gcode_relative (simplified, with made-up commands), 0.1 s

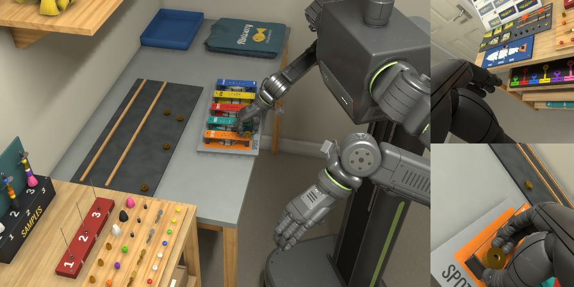R 271 -269 887, 0 1 -100, 99 -13 0, 24, tips 13 20 104, 20 55 105, 6 57 105, -8 34 56, -18 33 50. L 379 389 1207, 0 0 -100, -99 -17 0, 81, tips 13 10 103, 18 -89 104, 3 -90 105, -11 -90 102, -24 -88 86. Base. Camera 668 915 1963, -17 -72 -67, -97 25 -2

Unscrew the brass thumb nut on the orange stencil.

T1 G91 G1 X-0.1 Y1.1 Z0.2 A0.0 B-0.1 C2.7 S21.9
T1 M100 (thumb) 0.3 4.0 -0.5
T2 G91 G1 X0.3 Y0.7 Z-0.3
